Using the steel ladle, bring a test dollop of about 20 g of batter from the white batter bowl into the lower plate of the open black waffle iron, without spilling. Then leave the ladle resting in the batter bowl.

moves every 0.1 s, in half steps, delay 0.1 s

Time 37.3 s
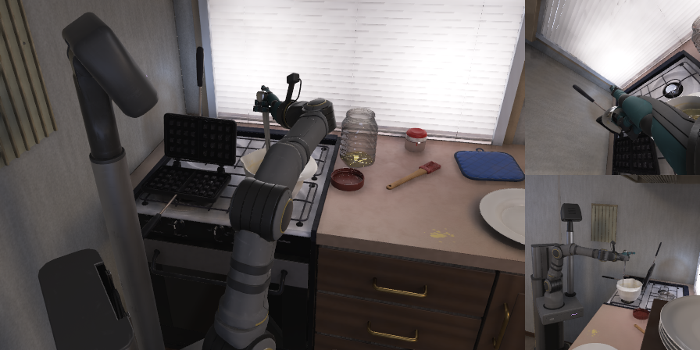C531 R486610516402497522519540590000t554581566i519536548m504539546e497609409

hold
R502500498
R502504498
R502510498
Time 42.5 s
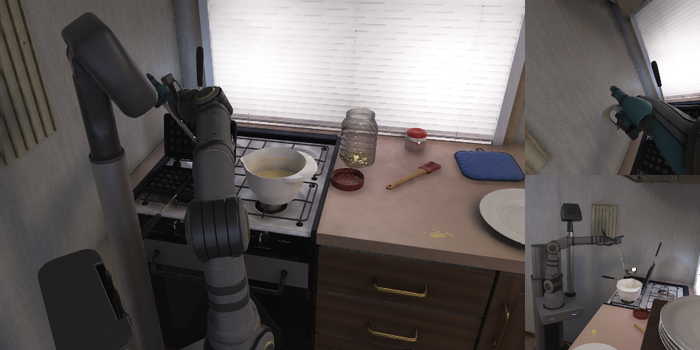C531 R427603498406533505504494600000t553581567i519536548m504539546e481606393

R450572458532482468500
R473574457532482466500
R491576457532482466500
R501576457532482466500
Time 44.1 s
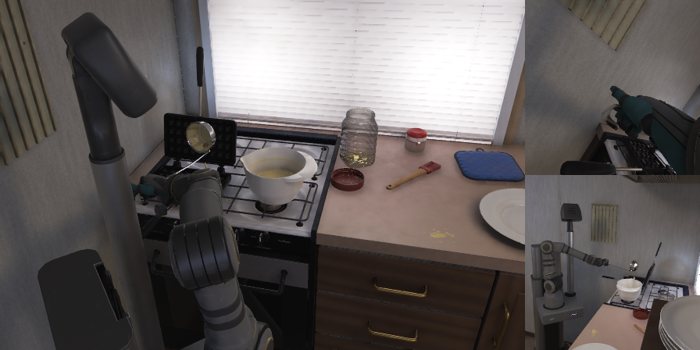C531 R427656479448584517443452566000t553581566i519536548m504539546e478608381

R558564505532482466500
R562558508533482464500
R563554512531482464500
R566550515531482464500
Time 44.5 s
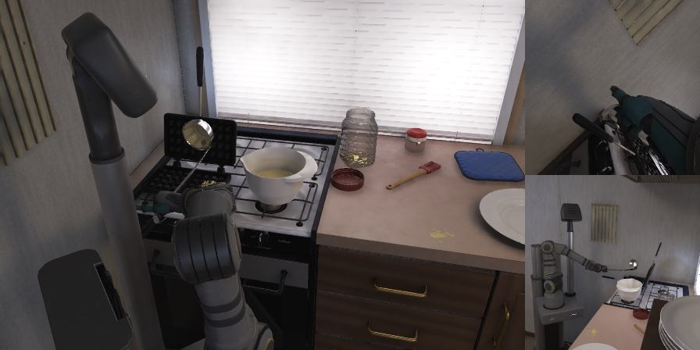C531 R436667480462589527428454551000t553581566i519536548m504539546e479607384

R571546522530482466500
R574542527532482466500
R577538531532484466500
R579532534532484466500
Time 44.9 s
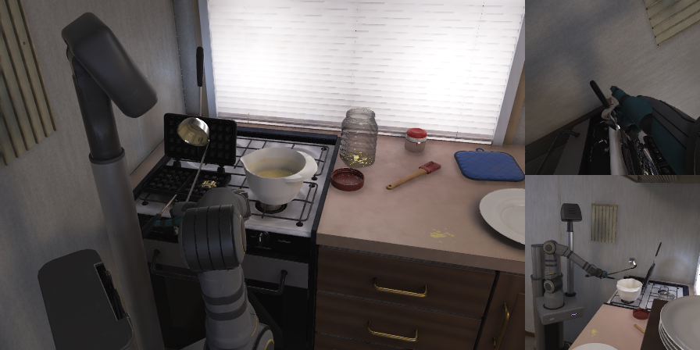C531 R446674482475589537416461538000t553581566i519536548m504539546e481607389

R580526538532484468500
R576520537529484470500
R561514532524488477500
R540506521516492483500
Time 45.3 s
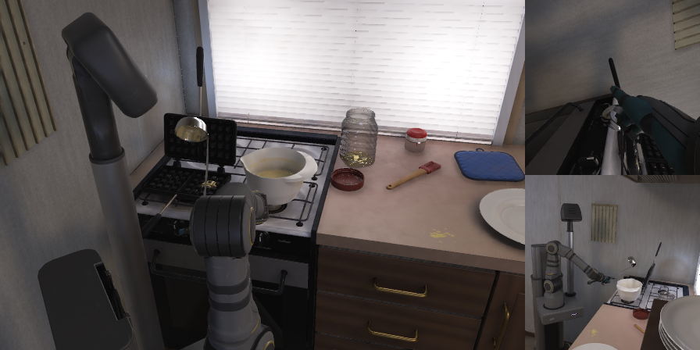C531 R461680489488584552406473521000t553581566i519536548m504539546e484606395

R520502511
hold
hold
hold
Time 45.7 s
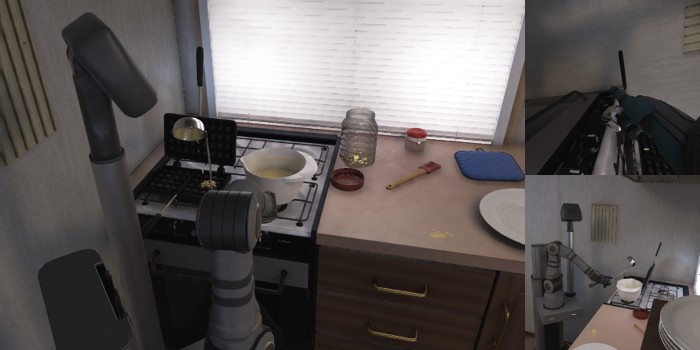C531 R466681492492581558404479516000t553581566i519536548m504539546e485606397

R502498498
hold
hold
hold
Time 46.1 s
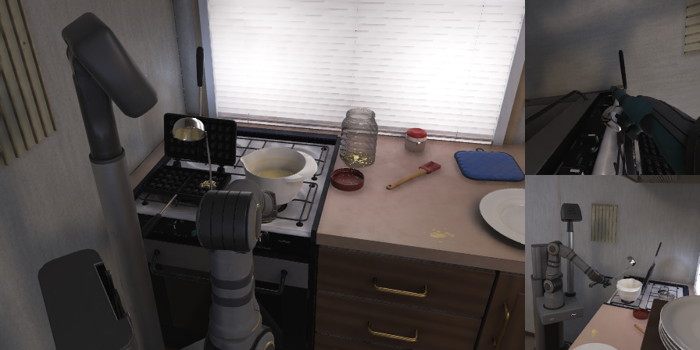C531 R466681492492581558404479516000t553581566i519536548m504539546e485606397

hold
hold
hold
R497496495499502504500
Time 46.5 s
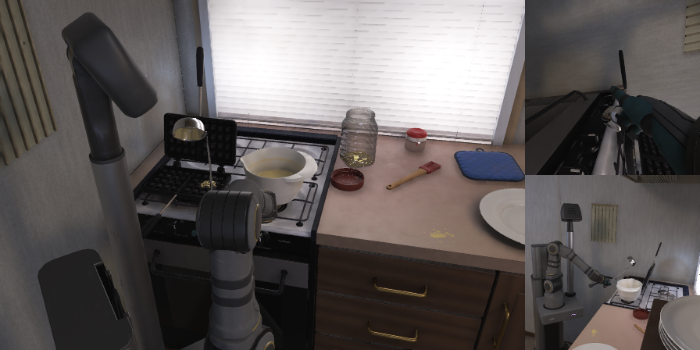C531 R466681492492581558404479517000t553581566i519536548m504539546e485606397

R488494489496504507500
R468490479488508516500
R448484468481510522500
R433478463475514529500
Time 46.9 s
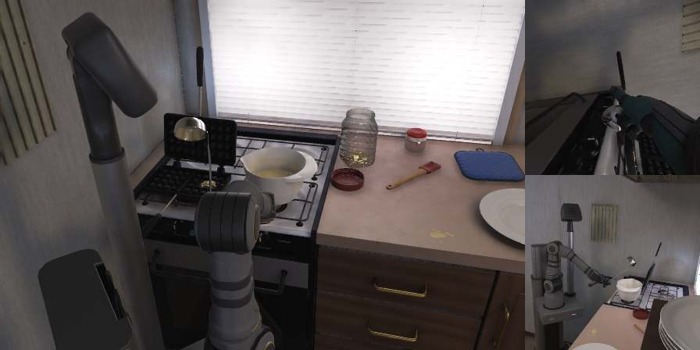C531 R465681492491582556404478518000t553581566i519536548m504539546e485606396

R427472461473514531500
R426466463470516532500
R428462466470514534500
R431456470470516534500
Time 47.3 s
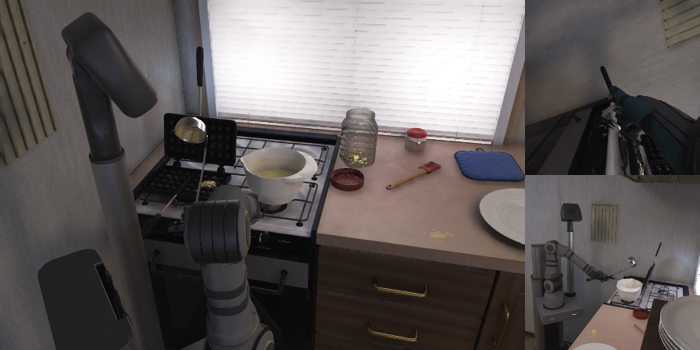C531 R452677485481588544411465531000t553581566i519536548m504539546e481606390

R434450475470516534500
R437446480470516534500
R440442485470516534500
R443438489470516534500
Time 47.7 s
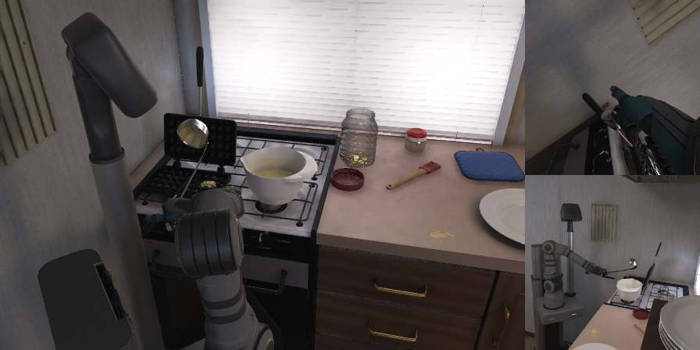C531 R441671481469590532421457544000t553581566i519536548m504539546e479607385

R448434495470516534500
R451430497472514533500
R454428502472514533500
R460424505472516533500
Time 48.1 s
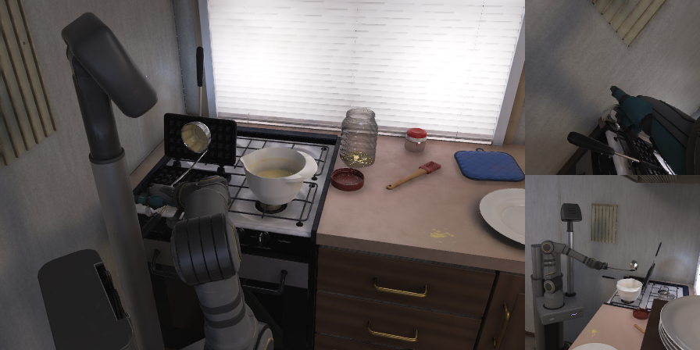C531 R431661479454587519435453559000t553581566i519536548m504539546e478607383

R463422510470516534500
R466420513470516534500
R470418516470516534500
R475416519472516535500
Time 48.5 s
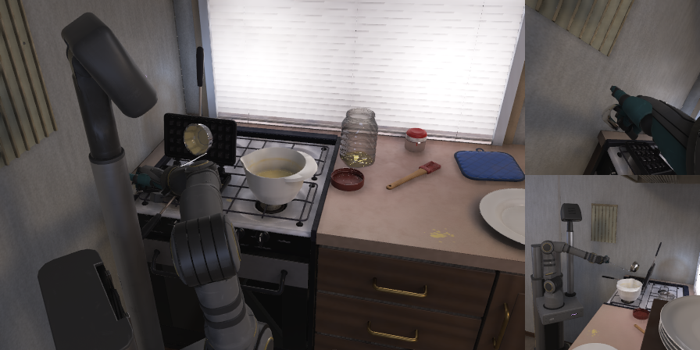C531 R423649479440579510450453573000t553581566i519536548m504539546e478607383

R480416524472516533500
R486416528472516533500
R489416530472516533500
R493416533472516535500
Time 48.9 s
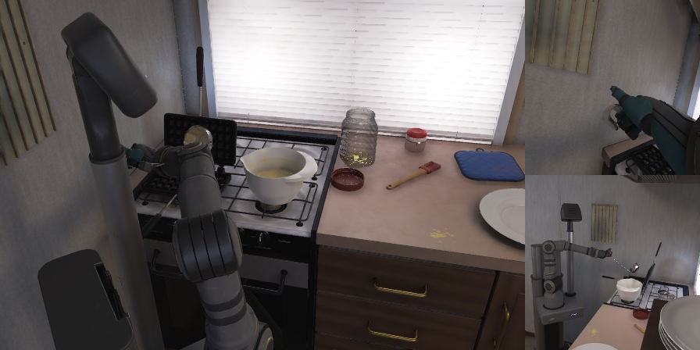C531 R418633483425566502467460585000t553581566i519536548m504539546e479607385

R499416534472516535500
R506416538472516535500
R518418539470516534500
R543418538472516533500
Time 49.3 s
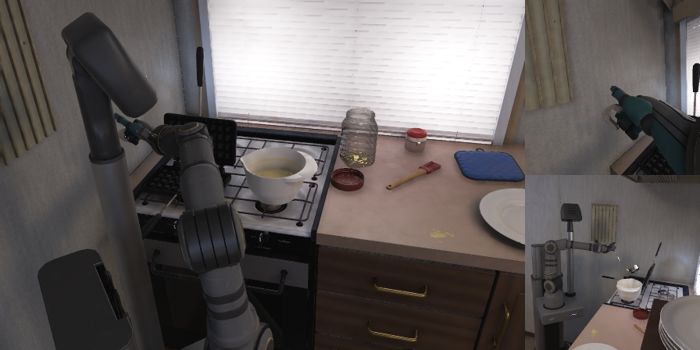C531 R416619489413550499482470594000t553581566i519536548m504539546e480607389

R570420536472516533500
R595424533472516533500
R610428532472516533500
R616434532472516533500
